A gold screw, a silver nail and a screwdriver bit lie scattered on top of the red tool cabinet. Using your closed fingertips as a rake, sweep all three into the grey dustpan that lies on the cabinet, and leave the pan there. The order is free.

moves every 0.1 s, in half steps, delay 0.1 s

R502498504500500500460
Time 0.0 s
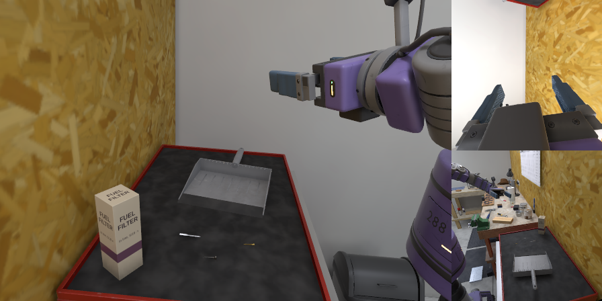C523 R528515356463510592410519462094e599476304

R502498504496500502460
R501498502492500502460
R498500501483498502460
R496506502472496504460
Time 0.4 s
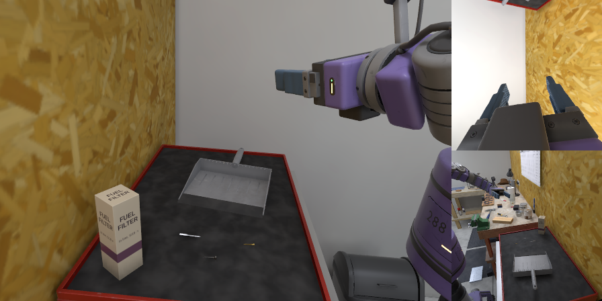C523 R527515356463514592409517461069e599475304

R494510501460496506460
R491514500450496509460
R487516501444498510460
R487516501443500509462
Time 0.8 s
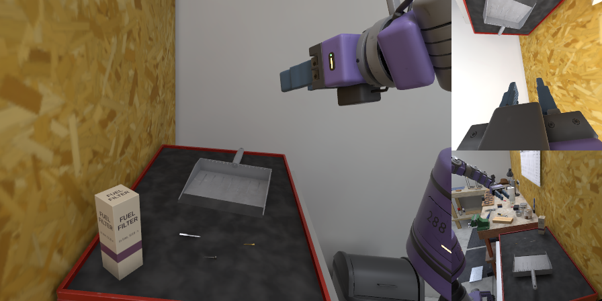C523 R525518355459544580410495456029e601460313

R487518501441502510500
R485518497440502511500
R485520497440504511500
R483522498441508510500
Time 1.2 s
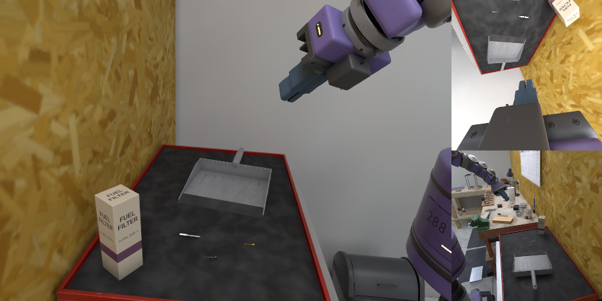C523 R521522354456568558410473464000e599449324

R483522498440512508500
R480524497440514508500
R479526495439516506500
R477530496440520503500
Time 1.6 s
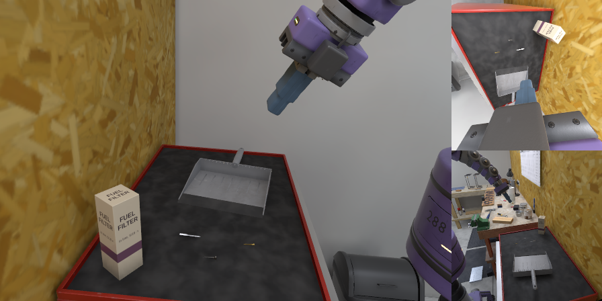C523 R516529353456587523410456494000e592440348

R473534497440526503500
R469538497444532501500
R465544494450540500500
R459550493458548498500
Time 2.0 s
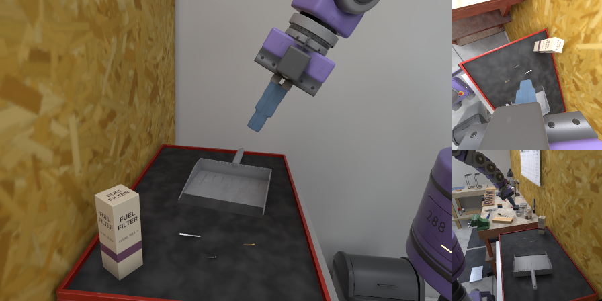C523 R509536352457590498413459528000e585442363

R457554492464554497500
R455556493469558497500
R453554494473558497500
R457556492475558491500
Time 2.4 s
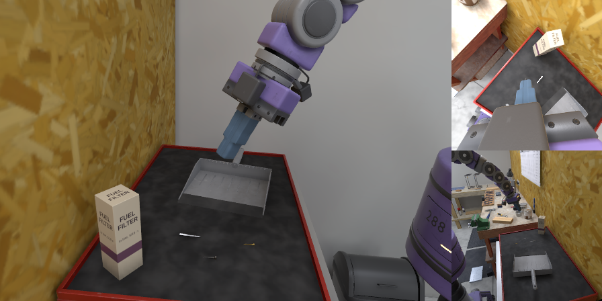C523 R499548350456590492434474570000e573451365

R458554494476558486500
R456552495479556482500
R459550493484554475500
R461548492487554473500
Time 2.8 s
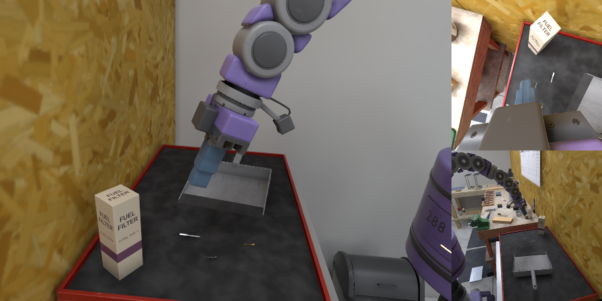C523 R488560348465593494469494595000e560462360

R466540492490548474500
R474532494495538475500
R477528499498534476500
R480524502499528478500e447570495
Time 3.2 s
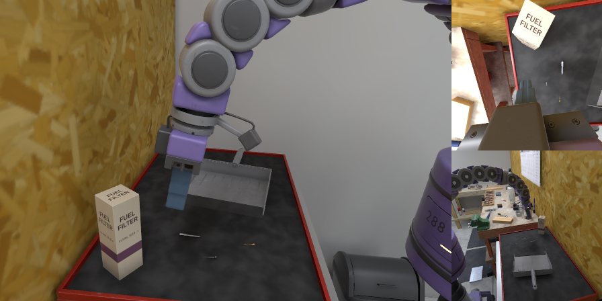C523 R481569346484599498502503600000e545477358

R484520500499524482500
R488516500503520485500
R491510500502514487500
R496506500501510493500
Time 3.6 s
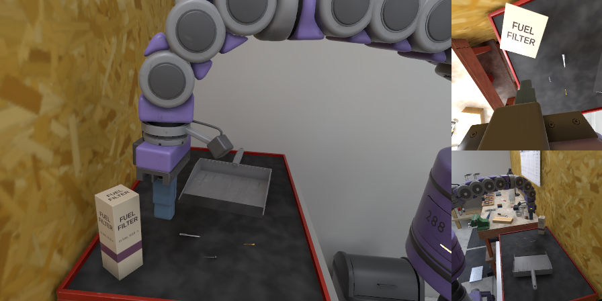C523 R477573346497600500520501598000e535491357

R500500500501504497500
hold
hold
hold
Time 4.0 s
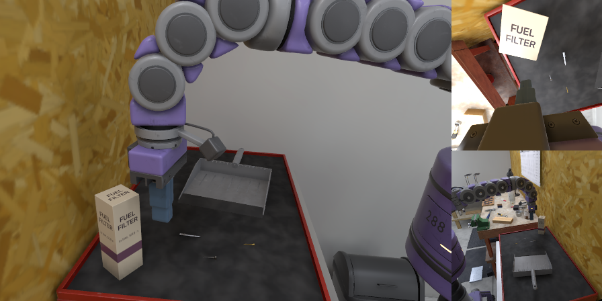C523 R477574346500600500523500597000e533496356

hold
hold
R504496503
R505496504
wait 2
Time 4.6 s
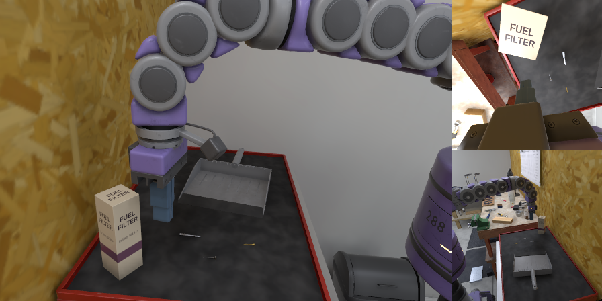C523 R477574346500600500523500597000e533496356

hold
R504502507
R505508518
R510518538
R514526554
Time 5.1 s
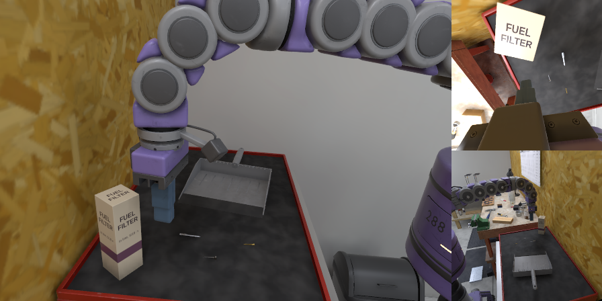C523 R477576348500600500523500597000e534495359

R519536572
R519542581498502501500
R520544573
R515538556
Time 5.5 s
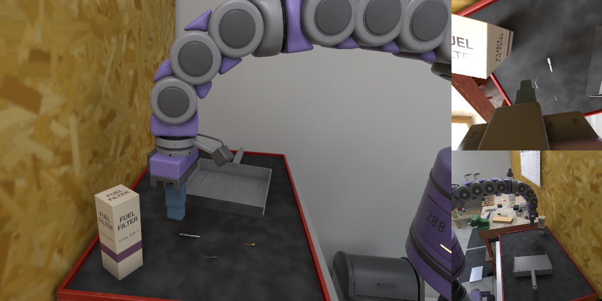C523 R481584362500600500524500597000e534495367

R511530533
R505520513500498500500
R502508504
R501500502
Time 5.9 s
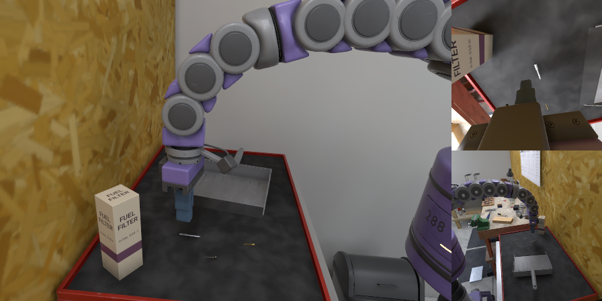C523 R482592370500600499523501597000e534498372

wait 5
R502496499
hold
hold
hold
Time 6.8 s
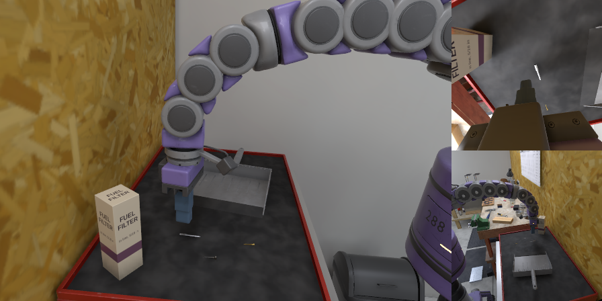C523 R482592370500600500523500597000e534498372

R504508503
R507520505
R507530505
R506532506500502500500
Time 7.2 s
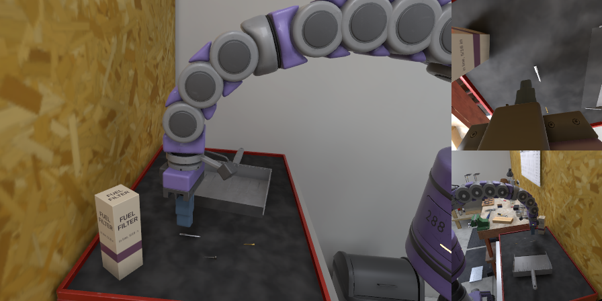C523 R483596370500600500523500597000e533500372

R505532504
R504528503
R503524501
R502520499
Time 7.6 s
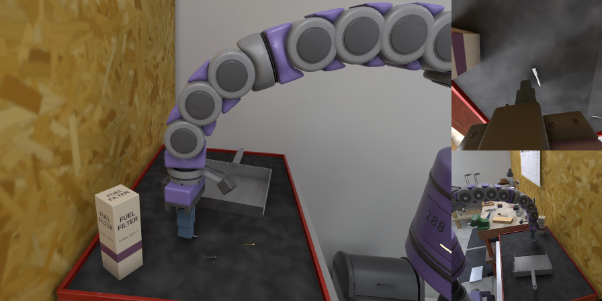C523 R483603371500600500524500597000e533505372

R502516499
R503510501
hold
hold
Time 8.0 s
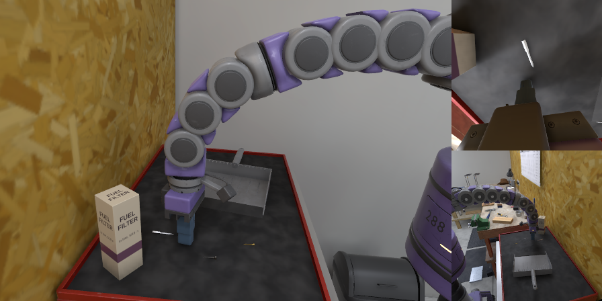C523 R483606371500600500524500597000e532508372

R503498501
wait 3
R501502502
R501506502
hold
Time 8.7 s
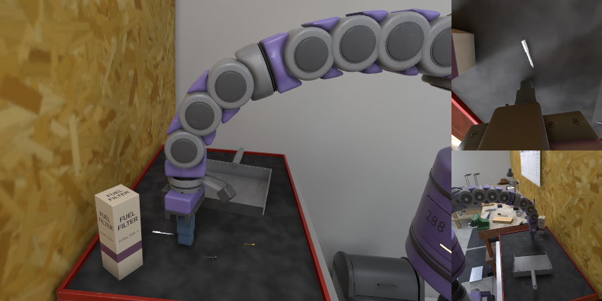C523 R483607371500600500524500597000e532508372

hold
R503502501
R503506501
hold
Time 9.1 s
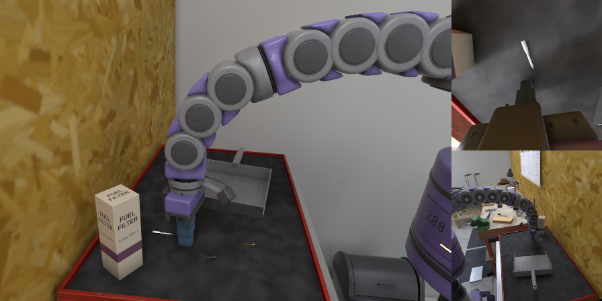C523 R483607371500600500524501597000e532509372

hold
R503500505
R506496511499502498500
R509494520
R509496525
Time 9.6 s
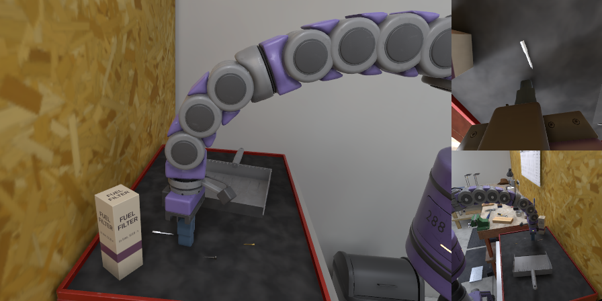C523 R484607372500600499524501597000e532508374

R510496531
R512496539
R514496545
R512496546
